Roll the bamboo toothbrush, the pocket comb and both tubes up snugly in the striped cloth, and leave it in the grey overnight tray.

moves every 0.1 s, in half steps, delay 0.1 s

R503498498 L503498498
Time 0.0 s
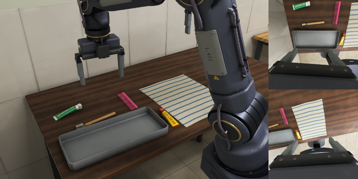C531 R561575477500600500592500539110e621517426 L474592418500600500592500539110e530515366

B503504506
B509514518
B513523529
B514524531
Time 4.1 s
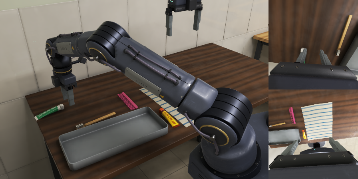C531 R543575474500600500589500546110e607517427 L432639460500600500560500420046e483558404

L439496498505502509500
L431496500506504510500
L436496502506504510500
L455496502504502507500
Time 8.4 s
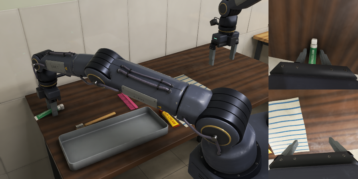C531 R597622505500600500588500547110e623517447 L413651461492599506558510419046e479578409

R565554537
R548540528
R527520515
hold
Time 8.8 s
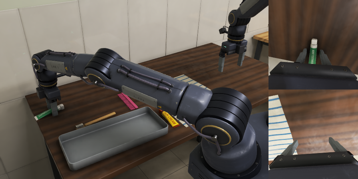C531 R610633513500600500589500546110e624521457 L413651461492599506558510419046e479578409

hold
hold
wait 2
R503498498
hold
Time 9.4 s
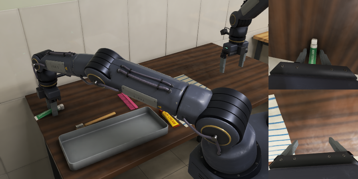C531 R611634514500600500589500546110e624522458 L413651461492599506558510419046e479578409

hold
hold
L503498498500500500473
hold
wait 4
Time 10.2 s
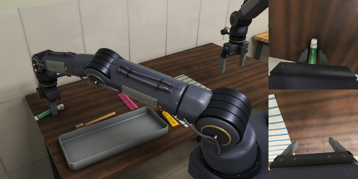C531 R612634514500600500589500546110e624522458 L413651461492599506558510419029e479578409

hold
hold
L502482499
L502454499
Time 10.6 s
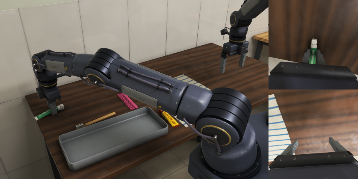C531 R611634514500600500589500546110e624522458 L413651461492599506558510419022e479578409

L518434503
L547434510500502500500
L574452517497502499500
L596474523
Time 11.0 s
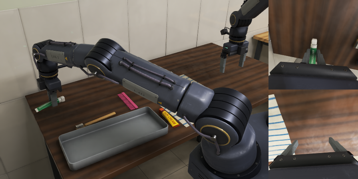C531 R611634514500600500589500546110e624522458 L417640462492599506558510419022e480568407

R502498499 L607494526497502499500
L610498527499502498500
L611498529498502497500
L613496528
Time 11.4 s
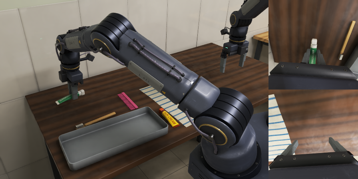C531 R612634514500600500589500546110e624522458 L438637467492600504557508418022e487552405

L610498527499502498500
L607498526499502498500e529474511
L608498528496502498500e528480516
L607496526
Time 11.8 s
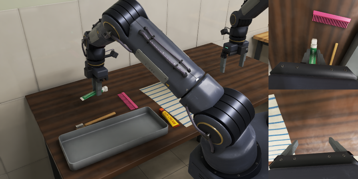C531 R612634514500600500589500546110e624522458 L462637473493600503556507417022e495544407

L608498528499502498500
L608498528499502498500
L610498527499504498500
L610498527497502499500
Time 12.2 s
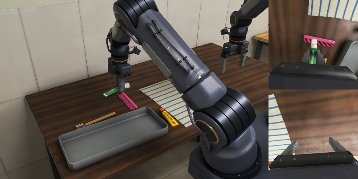C531 R612634514500600500589500546110e624522458 L485637479494600502555505416022e502539411

L607498526497502499500
L610498527498502497500
L610498527
L610498527499502498500
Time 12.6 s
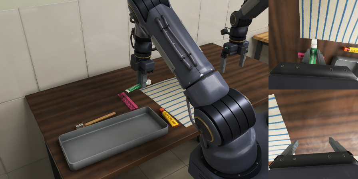C531 R612634514500600500589500546110e624522458 L508637485495600500553503415022e510538418

L607498526
L605496527499502498500
L605500527498502497500
L605502527
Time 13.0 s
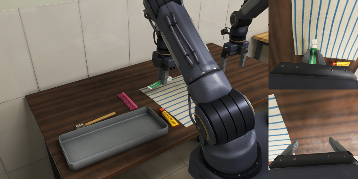C531 R612634514500600500589500546110e624522458 L531637491496600499552502415022e521538425

L583520520499502498500
L547548510
L518560503
L504552500500500500500
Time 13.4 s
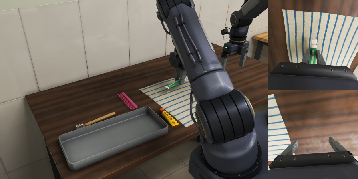C531 R612634514500600500589500546110e624522458 L549642496497600498551500414022e529542433

L499534498
hold
hold
L501498497
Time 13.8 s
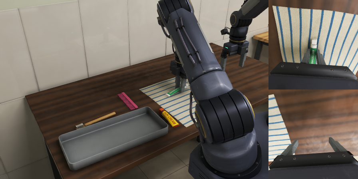C531 R612634514500600500589500546110e624522458 L549650496497600498551500414022e530546436

hold
L501498497500500500521
hold
hold
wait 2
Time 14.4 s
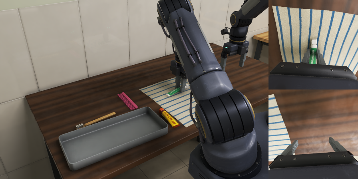C531 R612634514500600500589500546110e624522458 L549650496497600498551500414025e530546436

hold
hold
hold
L499484498
L499458498
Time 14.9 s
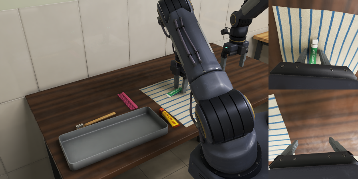C531 R612634514500600500589500546110e624522458 L549650496497600498551500414043e530546436

L494440490500490500500
L487438473500474500500
L475456457503458501500
L468480444503444501500
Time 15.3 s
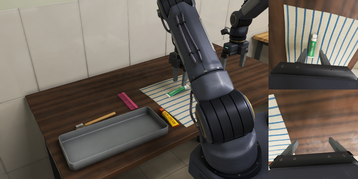C531 R612634514500600500589500546110e624522458 L547638493497600498561500421043e529540431

L463496436502436499500
L463502436502434499500
L463502436500436500500
L465502435500436500500
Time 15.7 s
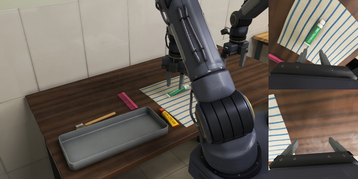C531 R612634514500600500589500546110e624522458 L540638480498600499590501457043e527531421

L466502436502436499500
L465504435502434499500
L464502437500436500500
L464502437500436500500
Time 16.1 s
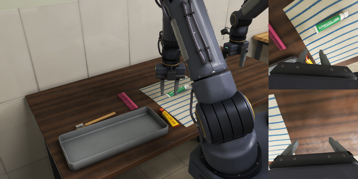C531 R612634514500600500589500546110e624522458 L532639466499600499600501504043e527525413

L468502440502440499500
L469502446502446499500
L477502460500460500500
L492500482500482500500
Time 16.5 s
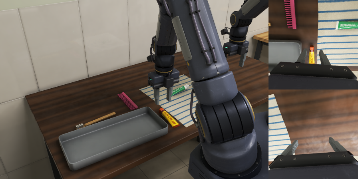C531 R612634514500600500589500546110e624522458 L525639455500600500589500545043e526521405

hold
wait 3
L499500498
L497500499
hold
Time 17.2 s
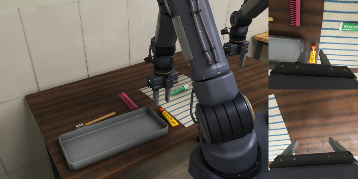C531 R612634514500600500589500546110e624522458 L524639454500600500587500549043e526520404

hold
hold
L503524501
L504546502501502502500
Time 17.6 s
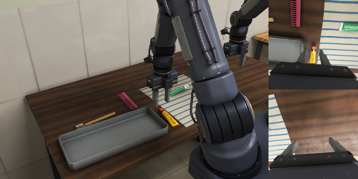C531 R612634514500600500589500546110e624522458 L524640454500600500587500549043e526520404

L503552501
L502540499
L501522497500500500500
hold
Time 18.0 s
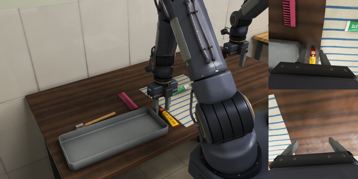C531 R612634514500600500589500546110e624522458 L524650454500600500588500548043e526525412

hold
hold
L502498499500500500472
hold
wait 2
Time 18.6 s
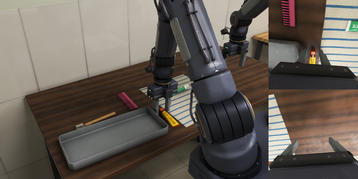C531 R612634514500600500589500546110e624522458 L525650454500600500587500548042e526525412

L499500498
hold
hold
hold
L501484497
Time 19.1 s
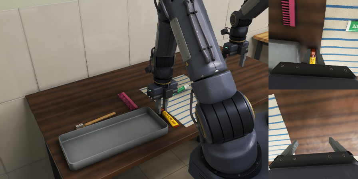C531 R612634514500600500589500546110e624522458 L524650454500600500587500548018e526525412

L501458497
L505442504500490500500
L511440515500474500500
L515454526500458500500
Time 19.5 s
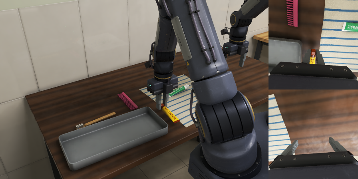C531 R612634514500600500589500546110e624522458 L525643455500600500586500551018e527522407

L519476533500444500500
L521494536500438500500
L522498538500436500500
L524498537500436500500
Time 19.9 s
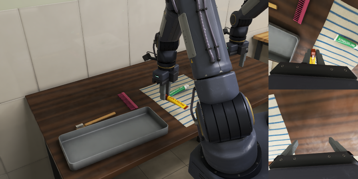C531 R612634514500600500589500546110e624522458 L528637462500600500561501579018e533521409

L524498537501436502500
L522498538503436501500
L522498538502436499500
L522498538500436500500
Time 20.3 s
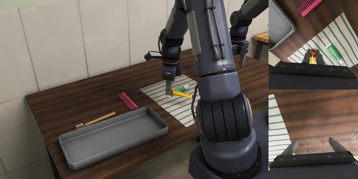C531 R612634514500600500589500546110e624522458 L533637470499600500517500598018e541523415

L522498538500436500500
L524502537502436499500
L520506535502440499500
L516522528500452500500
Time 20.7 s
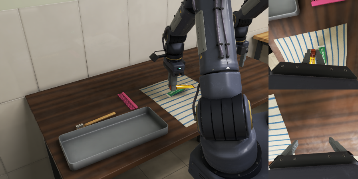C531 R612634514500600500589500546110e624522458 L538637478500600500471500596018e549526421

L509548516500472500500
L501558506
L498548501
L498528501
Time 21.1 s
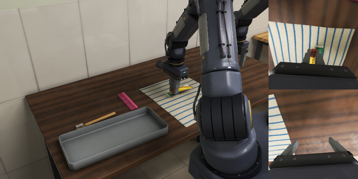C531 R612634514500600500589500546110e624522458 L540646483500600499449501586018e554533428

L500512500
hold
L499498498500498500500
hold
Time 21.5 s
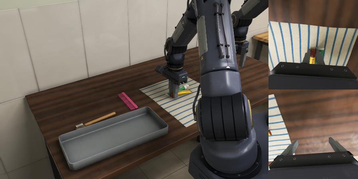C531 R612634514500600500589500546110e624522458 L540650483500600500449501586018e553535430

hold
L501498497500500500539
hold
hold
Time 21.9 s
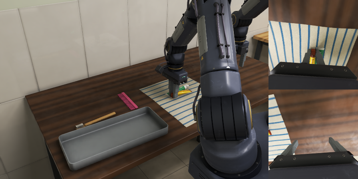C531 R612634514500600500589500546110e624522458 L540650483500600499448501586018e553535431

hold
hold
hold
L499488498
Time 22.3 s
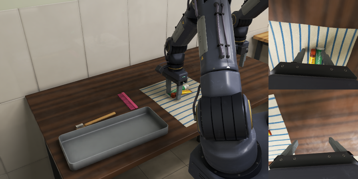C531 R612634514500600500589500546110e624522458 L540650483500600499448501586057e553535430

L499462498
L491440496501508502500
L473440493501526502500
L451456491500544500500
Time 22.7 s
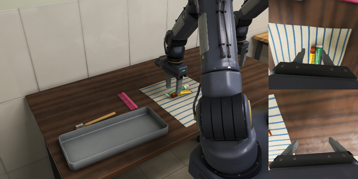C531 R612634514500600500589500546110e624522458 L539641483499600500453500588057e553531427

L435480491499558498500
L430496490500564500500
L427502489500566500500
L427502489500570500500
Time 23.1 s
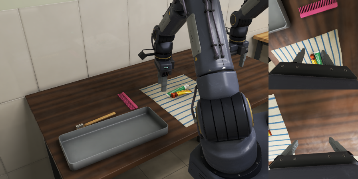C531 R612634514500600500589500546110e624522458 L525637482500600500493500600057e542529423

L427502489502568499500
L427504489502568499500
L427502489500568500500
L430502490500568500500
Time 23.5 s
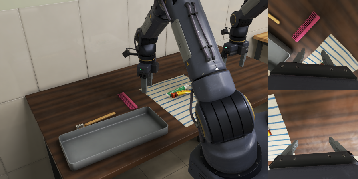C531 R612634514500600500589500546110e624522458 L509638480500600500543500590057e528530421

L430502490501566502500
L429502488501566502500
L437502490500560500500
L451502491500546500500
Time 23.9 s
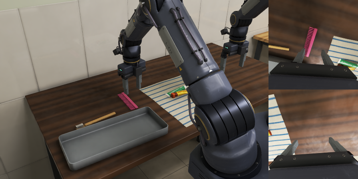C531 R612634514500600500589500546110e624522458 L494639478500600500580500560057e517533418

L475500496500526500500
L495498499
hold
hold
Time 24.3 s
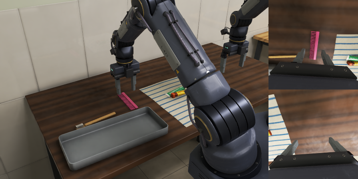C531 R612634514500600500589500546110e624522458 L489639477500600500589500546057e512536417

L502518499
L504538500
L504544500
L503540501
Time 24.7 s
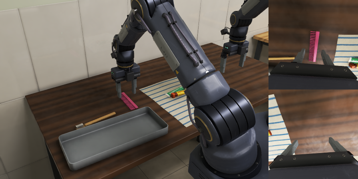C531 R612634514500600500589500546110e624522458 L490644477500600500589500546057e512537418

L502536499
L502530499
L501516497
hold
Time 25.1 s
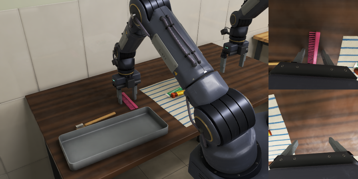C531 R612634514500600500589500546110e624522458 L490652478500600500589500546057e511541422

hold
L499500498500500500472
hold
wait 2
L502500499
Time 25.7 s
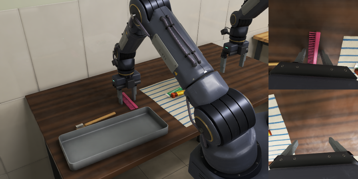C531 R612634514500600500589500546110e624522458 L489652477500600500589500546045e510541422

hold
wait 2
L504484500
L504458500
L513434502501508502500
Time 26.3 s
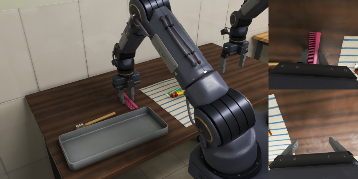C531 R612634514500600500589500546110e624522458 L490651477500600500589500546033e511541421

L531430505500524500500
L558444513500542500500
L577472518500556500500
L588492521500564500500
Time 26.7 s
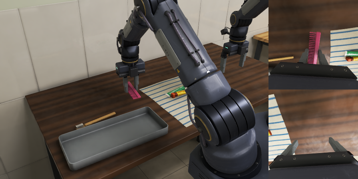C531 R612634514500600500589500546110e624522458 L496638479500600500595500530033e514534417

L593496521500568500500
L593496521500568500500
L593498521500566500500
L590498520499564498500
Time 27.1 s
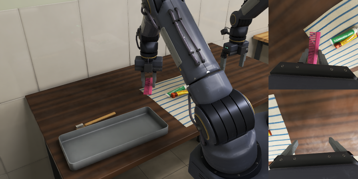C531 R612634514500600500589500546110e624522458 L515637484500600500598500482033e519533419

L590498520501566497500
L591496522502568499500
L590496520500566500500
L580508519500558500500
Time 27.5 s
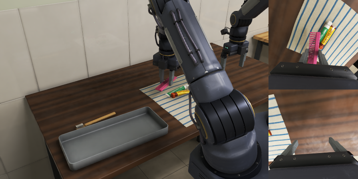C531 R612634514500600500589500546110e624522458 L535636489501600500578500437033e523535424

L560530512502544499500
L534544508502526499500
L514544501
L502530499500502500500
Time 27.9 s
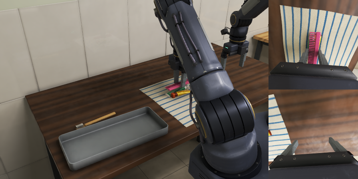C531 R612634514500600500589500546110e624522458 L548642492501600500552500415033e527539430

L499514498
L499502498
hold
hold
